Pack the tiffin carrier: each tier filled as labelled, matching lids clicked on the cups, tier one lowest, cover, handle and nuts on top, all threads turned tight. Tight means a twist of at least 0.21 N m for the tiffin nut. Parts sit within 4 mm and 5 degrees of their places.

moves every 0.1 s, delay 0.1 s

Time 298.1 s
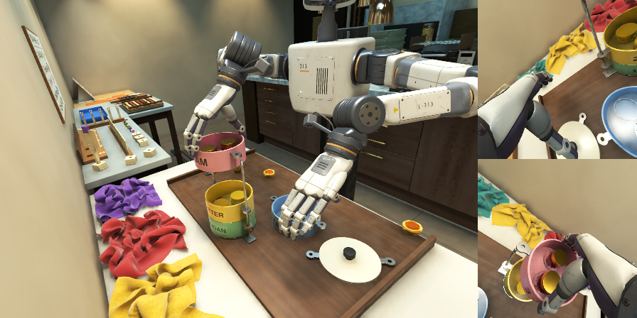C526 R483557386501600500417501444096t515477618i521615619m504615622r488611620l472604603e491519482 L530587350500600499583500556096t515530613i521377613m504376614r488376610l471382591e631539382

hold
R505500499500500501500
R509501498500501501500
R508502498
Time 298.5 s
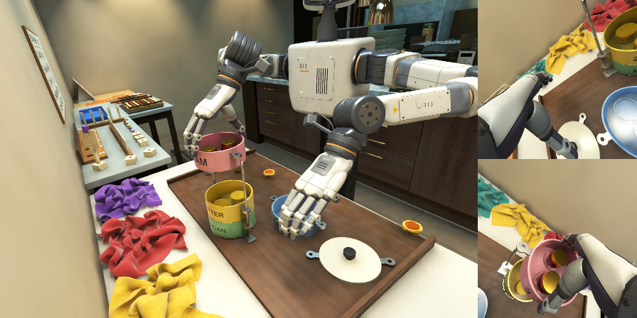C526 R483557386500600500417500444096t515477618i521615619m504615622r488611620l472604603e491519482 L530587350500600499583500556096t515530613i521377613m504376614r488376610l471382591e631539382

R504502499
R500502500
R500503501
R500506501
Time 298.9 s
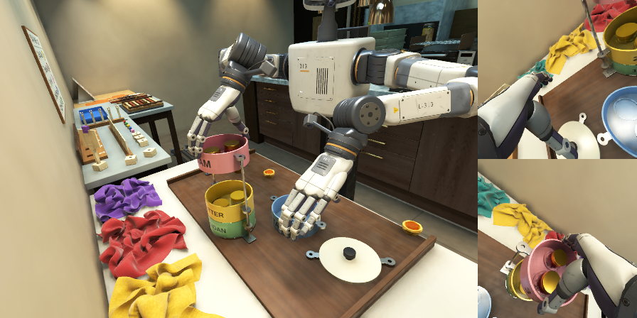C526 R485558385500600500416500445096t515477618i521615619m504614622r488611620l472604603e492520481 L530587350500600499583500556096t515530613i521377613m504376614r488376610l471382591e631539382

R500508500
R500506500
hold
hold
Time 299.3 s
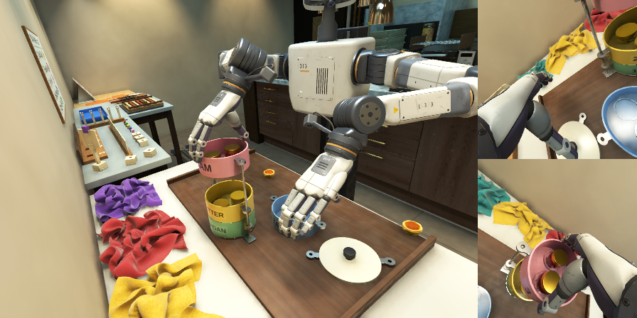C526 R485560385500600500416500445096t515477618i521615619m504614622r488611620l472604603e492521481 L530587350500600499583500556096t515530613i521377613m504376614r488376610l471382591e631539382

hold
hold
R501500500501500500500
R501501500t498513504m500493501r502493502
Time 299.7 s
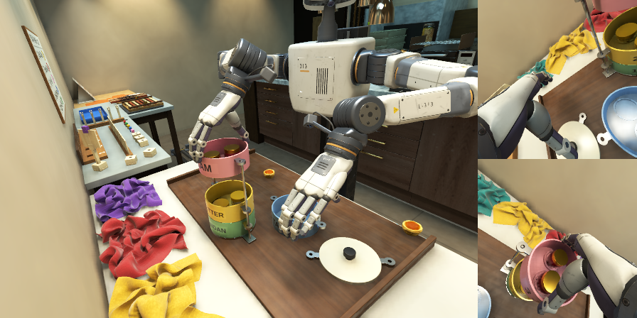C526 R485560386500600500416500445096t515477618i521615619m504614622r488611620l472604603e492521482 L530587350500600499583500556096t515530613i521377613m504376614r488376610l471382591e631539382

R501503500
R500503500
R500504500
R500503500
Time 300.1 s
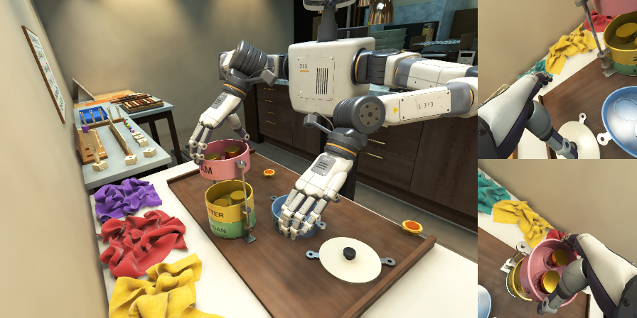C526 R485562385500600501416501445096t516477618i521615619m504614621r488611620l472604603e492522481 L530587350500600499583500556096t515530613i521377613m504376614r488376610l471382591e631539382

hold
hold
hold
hold
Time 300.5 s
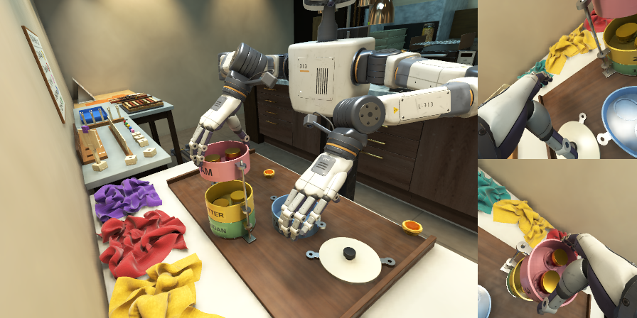C526 R485563385500600501417501445096t516477618i521615619m504614621r488611620l472604603e492523481 L530587350500600499583500556096t515530613i521377613m504376614r488376610l471382591e631539382

hold
hold
R501499500
hold
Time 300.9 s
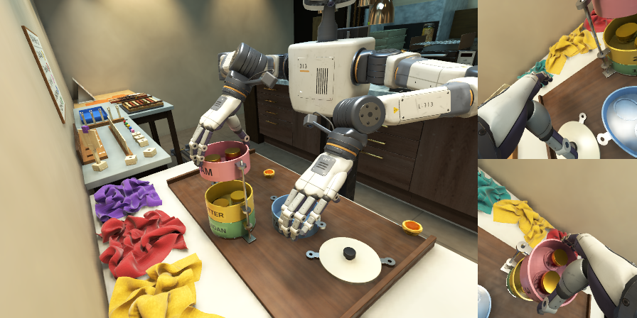C526 R485563385500600501417501445096t516477618i521615619m504614621r488611620l472604603e492523481 L530587350500600499583500556096t515530613i521377613m504376614r488376610l471382591e631539382

hold
R500507500
R500517500t496513503
R500530500
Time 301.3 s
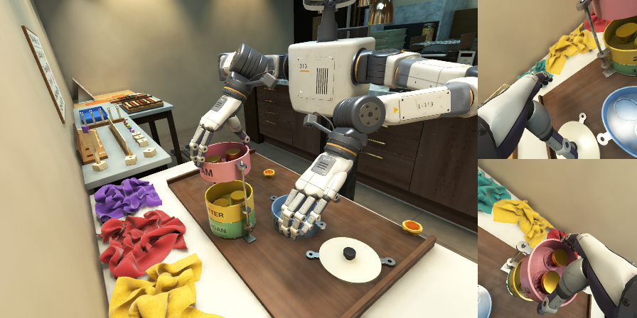C526 R485564385500600501417500445096t516477618i521615619m504614621r488611620l472604603e492523481 L530587350500600499583500556096t515530613i521377613m504376614r488376610l471382591e631539382

R500535500
R500532500
R500524500
R500516501e499505500
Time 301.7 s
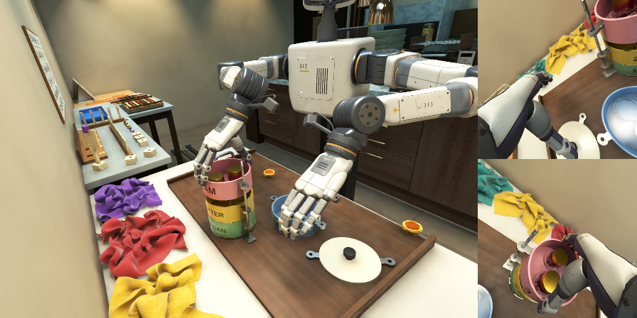C526 R485577385500600501417501445096t515478618i521615619m504615621r488611620l472604603e491530481 L530587350500600499583500556096t515530613i521377613m504376614r488376610l471382591e631539382

R500511501
hold
R500501500
hold
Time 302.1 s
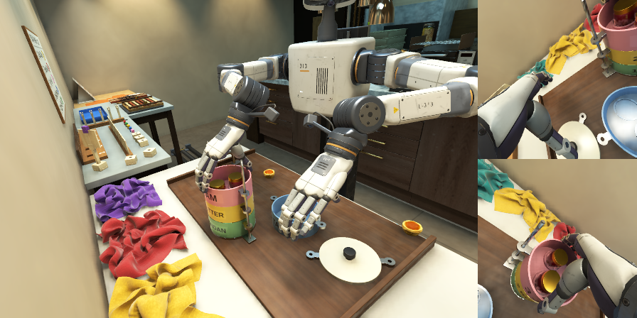C526 R485581385500600501417500445096t515478618i521615619m504615621r488611620l472604603e490532481 L530587350500600499583500556096t515530613i521377613m504376614r488376610l471382591e631538382

hold
hold
R500500500t499506503i499492504m501496501r501496501 L500502508500499500500t500501499i500499499r500499499l499498498
Rt499500500i500500501m500500501r500500501 L499505518
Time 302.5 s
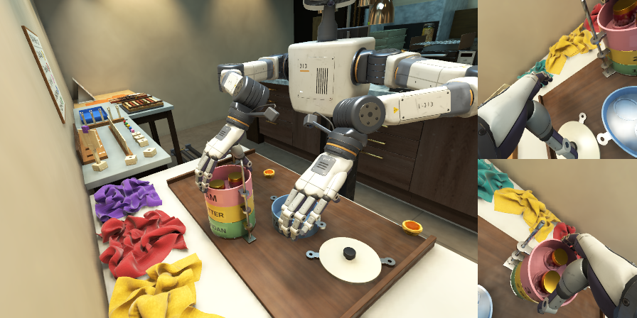C526 R485581385500600501417500445096t515478618i521615619m504615621r488611620l472604603e490532481 L530587350500600499583500556096t515530613i521377613m504376614r488376610l471382591e631538382

Rt500498499i500502499m500502499r500502499l500502499 L499509532500498500500
R500499501500500500500t506496497i500503497m500504497r500504497l500504497 L498511541500498500500l500499499
R500490500t501493495i500509492m500509492r501510492l500510492 L498513546501497500500
R500479500t497493494i500510490m500508493l499514489 L497514547501497500500
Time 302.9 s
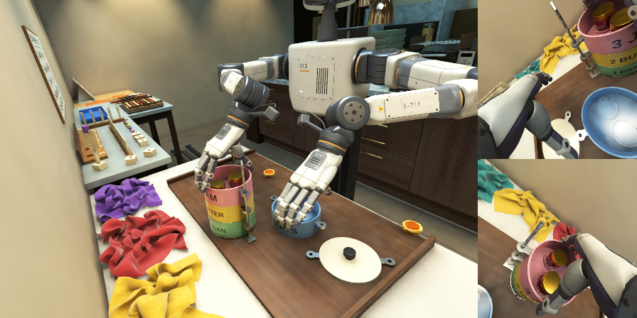C526 R485580385499600501417500445096t518474616i521618618m504618620r487614618l472605602e490532481 L529591363500600499581500558096t515531612i521376612m504376614r488375610l471380589e632540383

R500463500t496497497i500508492m500505496r500509493 L498516547501497500500
R501452501i500499499m500501499 L498517543500497500500
R499448506t500502501r500502498l499504496 L499518531
R497453513m500499500e494473510 L499516519
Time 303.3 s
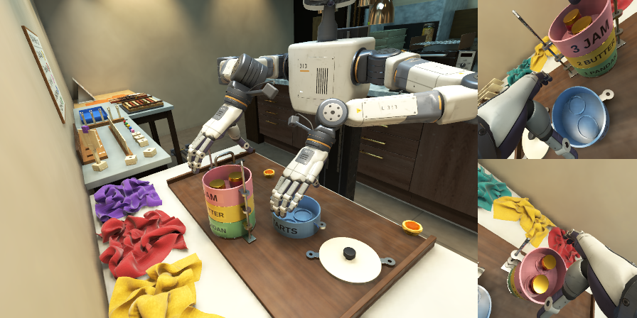C526 R485566386500600501417500445096t515469612i521626611m504624614r488624610l471618591e491526481 L528597380500600499579500562096t515531612i521376612m504376614r488375610l471380589e630543383

R492476528 L500510508501500500500
R488499542i500499501 L499504503
R485515551
R485519552 L499500500
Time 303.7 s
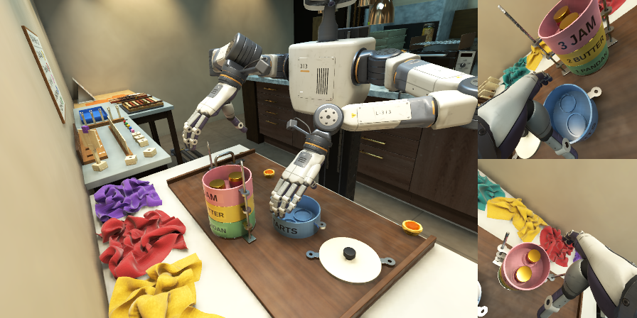C526 R482558398499600501417500445096t515470612i521623613m504623614r488624610l471619591e483520489 L528601383500600500578500562096t515531612i521376612m504376614r488375610l471380589e629545383

R486520551e466509547
R487520551e470509548
R486520552e474508548
R486520552e477510550
